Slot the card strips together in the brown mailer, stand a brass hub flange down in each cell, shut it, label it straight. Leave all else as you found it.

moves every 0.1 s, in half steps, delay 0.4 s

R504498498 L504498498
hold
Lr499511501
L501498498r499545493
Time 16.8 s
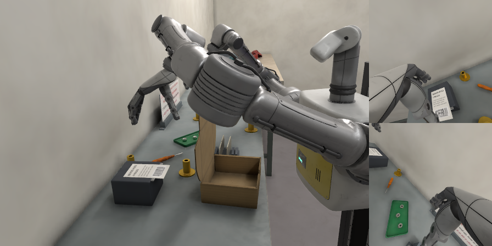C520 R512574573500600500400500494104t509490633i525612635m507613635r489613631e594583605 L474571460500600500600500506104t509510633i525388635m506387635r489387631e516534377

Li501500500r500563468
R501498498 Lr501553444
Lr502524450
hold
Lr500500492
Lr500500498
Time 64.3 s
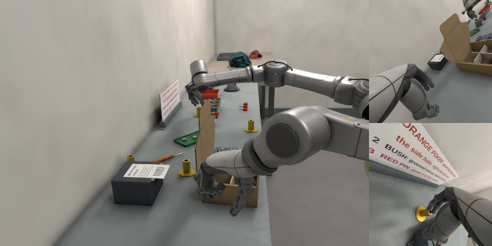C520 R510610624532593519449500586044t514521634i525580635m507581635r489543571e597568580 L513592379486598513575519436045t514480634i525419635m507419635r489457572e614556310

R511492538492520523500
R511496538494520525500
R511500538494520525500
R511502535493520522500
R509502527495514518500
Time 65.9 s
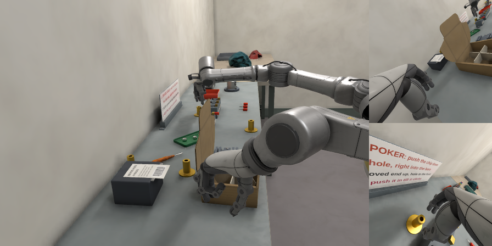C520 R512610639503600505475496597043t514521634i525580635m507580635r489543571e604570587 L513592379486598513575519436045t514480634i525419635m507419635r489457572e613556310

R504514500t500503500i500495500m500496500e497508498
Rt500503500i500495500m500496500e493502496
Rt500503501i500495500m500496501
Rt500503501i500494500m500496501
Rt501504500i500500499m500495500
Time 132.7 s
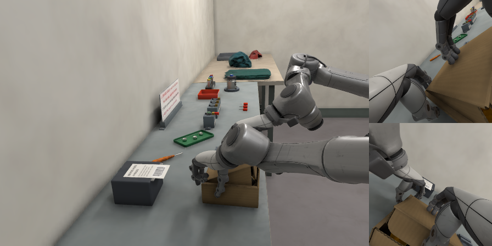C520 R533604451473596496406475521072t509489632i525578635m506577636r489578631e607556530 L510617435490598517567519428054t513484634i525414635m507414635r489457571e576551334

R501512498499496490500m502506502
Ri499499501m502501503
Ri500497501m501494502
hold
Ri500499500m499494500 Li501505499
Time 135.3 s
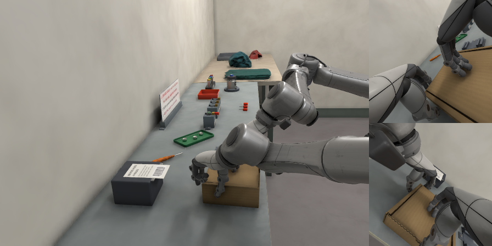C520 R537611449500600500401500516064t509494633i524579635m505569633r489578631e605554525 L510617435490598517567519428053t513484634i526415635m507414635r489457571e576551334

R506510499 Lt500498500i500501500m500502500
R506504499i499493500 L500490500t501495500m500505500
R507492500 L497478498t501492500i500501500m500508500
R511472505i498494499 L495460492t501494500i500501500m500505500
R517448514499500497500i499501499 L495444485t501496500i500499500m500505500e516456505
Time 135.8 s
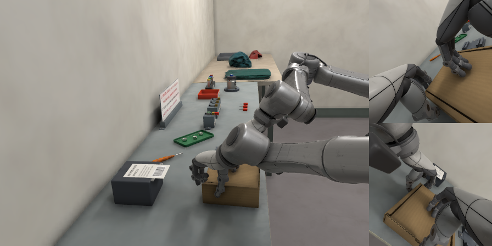C520 R536611450502600499401502516063t509494633i526578636m505569633r489578631e605554525 L510617435490598517567519428054t513484634i526415635m507414635r489457571e576551334

R529432528i500505500 L496426473500498500500t501497500i500499500m500504500
R541428543i501506500 L497420467499496502500t501497500
R542430556 L492436478502488508500t500497500i500504500
R537436564e548466550 L487458499504478512500t501486497i499510499m500506498r500499497
R523452579e551478557 L483482515506472516500t500499500i500502500m500500501r500499500
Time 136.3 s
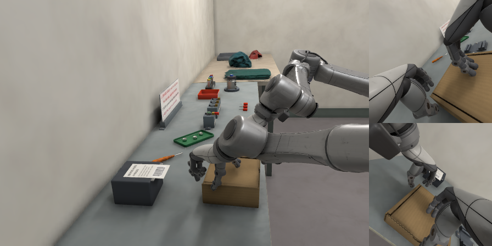C520 R538606450504600499401505516060t509494633i524571635m505569633r489578631e606551526 L508610433490598517566519428042t514477634i526416635m507422635r489457571e579545334

R511468593e549494560 L483498527507472519500i500502500m500499500r500500501
R505476599e549504560 L481506533507472519500i501503500m500497501
R505480596e548506555 L483508534507470519500
R505482584e543506544 L484508532509470520500t500499500i500501500
R506482568 L484508532509472520500t500501500i500502500
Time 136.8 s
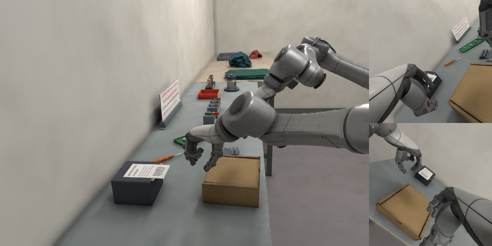C520 R547589466504600499401504516063t509494633i525577635m505569633r489578631e619542539 L505596429480596518574527439026t516467633i525422635m507428634r489456570e582541331

R503486547 L484508532510472518500
R500492529 L481510533510472518500t500501500e469532556
R501498513 L475520531507472519500
L469530530506474516500
L466540523503484509500
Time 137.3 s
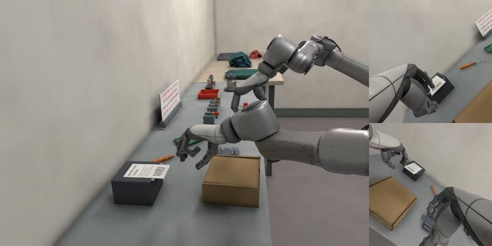C520 R548584489505600499401505516063t509494633i525577635m505569633r489578631e631542553 L498597438459590516582544463032t515472634i526424635m507425635r489457572e574552338

L468542513501494506500
L476532504
L486522500
L494508501
L500502500
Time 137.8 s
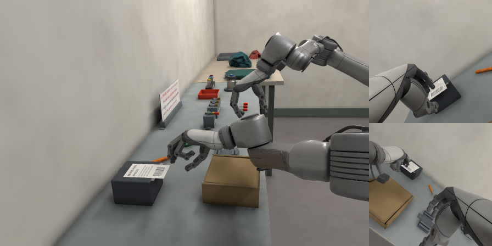C520 R548583493505600499401505516063t509494633i525577635m505569633r489578631e633542554 L490604446445583511581556484032t515474634i526425635m507425635r489457572e567562352

hold
hold
hold
hold
hold
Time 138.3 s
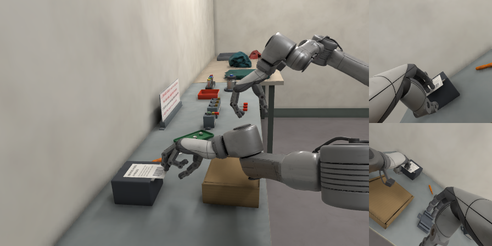C520 R548583493505600499401505516063t509494633i525577635m505569633r489578631e633542554 L486609447444582510581557485032t515474634i526425635m507425635r489457572e566566355

L502496497
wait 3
L494498501
L486498503500498500500e496502517
L481500504e496500521
L477498506
R503498499 L475498505
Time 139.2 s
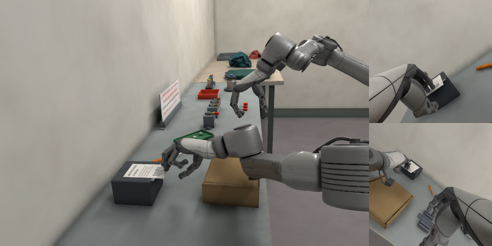C520 R548583493505600499401505516063t509494633i525577635m505569633r489578631e633542554 L486609446444582510581557485032t515474634i526425635m507425635r489457572e566566354

L476496504
L482494502
L489492502
L496494500
hold
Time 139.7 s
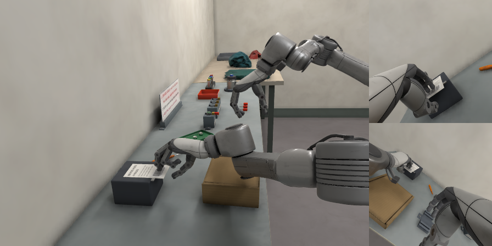C520 R548583493505600499401505516063t509494633i525577635m505569633r489578631e633542554 L480609448444582510581557485032t515474634i526425635m507425635r489457572e565567358

hold
L503498499
Lt500499500m500502500
Lt501495500i500504500m500505500
Lm500505500
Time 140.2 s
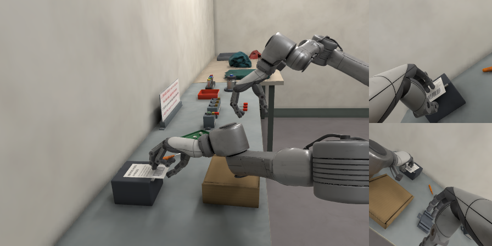C520 R548583493505600499401505516063t509494633i525577635m505569633r489578631e633542554 L477608448444582510581557485032t515474634i526425635m507425635r489457572e565567360

Lt501496500i500504500m500505500
Lt501497500i500504500m500505500
Lt500497500i500504500m500505500
Lt501497500i500504500m500505500
Lt501496500i500504500m500505500
Li500504500m500505500
Lt501496500i500504500m500500499
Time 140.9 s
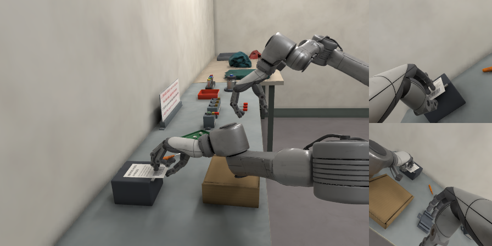C520 R548583493505600499401505516063t509494633i525577635m505569633r489578631e633542554 L477608448444582510581557485021t515468634i526430635m507432635r489457572e565567360

Lt501495500i500504500
Lt500499500i500504500
Li500505500
Lt501494499i499501500m500501500r500500499
Lt501489497i499502499m500503499r500500498
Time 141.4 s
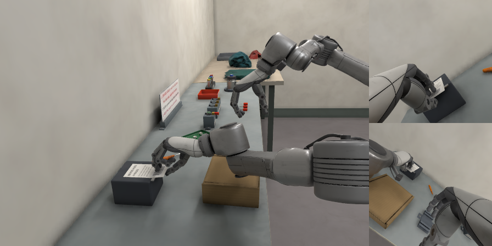C520 R548583493505600499401505516063t509494633i525577635m505569633r489578631e633542554 L477608448444582510581557486013t516466635i526437635m507436636r489457572e565567360

Lt501489497r500500497
Lt501490497i499504498m500503499r500500497
Lt500493499m500504499r500500497
Lt500494499r500499497
Lt500494499
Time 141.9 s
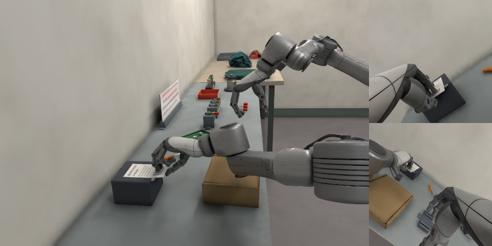C520 R548583493505600499401505516063t509494633i525577635m505569633r489578631e633542554 L477608448444582510581557486010t516464635i526439636m507437635r489457571e565567360

Lt500492498m499504498r500499498
L500502500500500500500t500491497i499504499m499505498r500499498
Lt500490497i499505499r500499498
L498492499t500489497m500506498r500499498
L497482501t500489497i499506498r500499498
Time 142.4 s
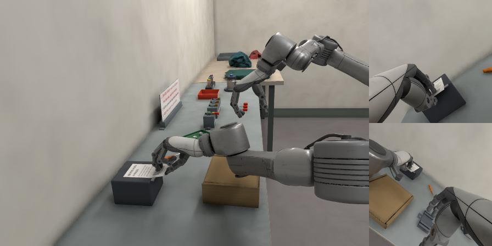C520 R548583493505600499401505516063t509494633i525577635m505569633r489578631e633542554 L477608448444582510581557486007t516462634i525440635m507437635r489456566e565567360

L497470501t500489496i499507497m500506497r500499498
L497460501t499492497i499508497r500500498e503478507
L497448501t498494498m500505498r500500498e503472509
L499442502t498494498e505470510
L497438501t498494498e504472512
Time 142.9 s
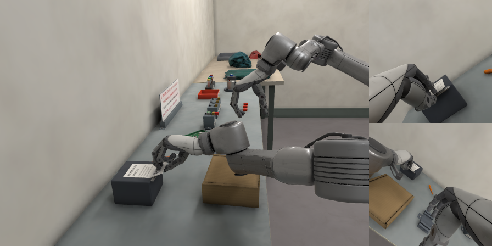C520 R548583493505600499401505516063t509494633i525577635m505569633r489578631e633542554 L477606448443582510581557486000t517457633i525441635m507441634r489454563e565566360

L494438501t498494498e505470515
L493436500t497493498
L499438502t497493498
L527452503501500506500t497493498
L556468502502500508500t497493498
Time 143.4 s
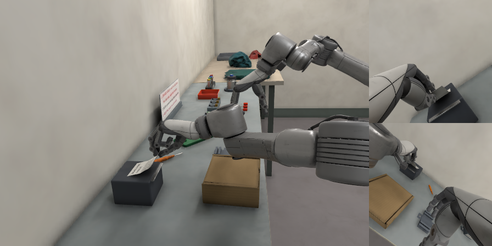C520 R548583493505600499401505516063t509494633i525577635m505569633r489578631e633542554 L475593449444582510581557486000t518455633i526443634m507442634r489454560e566558361

L577488502502502508500t497493498e508488472
L588498504502504508500t497493498i498506498e508490472
L592504505502504511500t496493498m499505498e505498477
L593506507501502510500t496493497
L594506506502502508500t496493497i499507497
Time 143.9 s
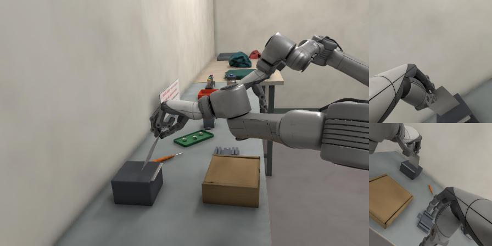C520 R548583493505600499401505516063t509494633i525577635m505569633r489578631e633542554 L479580450441580511579560486000t518455633i526443634m507442634r489454560e568552359

L596506507502504508500t496492497e501502491
L598506506502504511500t496492497e500500496
L601506506502504511500t495492497e500500504
L594506506502502508500t495492497i498506498e496502509
L581508504500502507500t495492497e496504514
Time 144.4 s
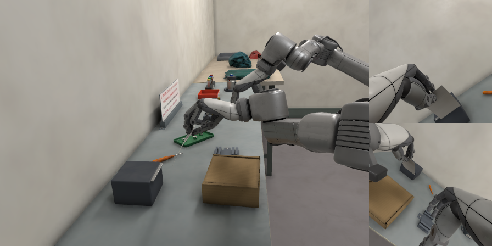C520 R548583493505600499401505516063t509494633i525577635m505569633r489578631e633542554 L503580451434574514573567485000t518456633i525443635m506443634r489454560e570550352

L553514503t495492497
L525518502t495492497
L509512501500500500500t495492497
Lt495492497
Lt495492497
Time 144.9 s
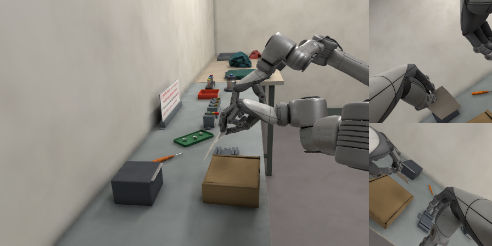C520 R548583493505600499401505516063t509494633i525577635m505569633r489578631e633542554 L527582453428567518565574484000t518456633i525443635m506443634r489454560e570550353

Lt495492497
L501500498t495492497
L504508498t495492497
L506518499t495492497
L506526499500502500500t495492497
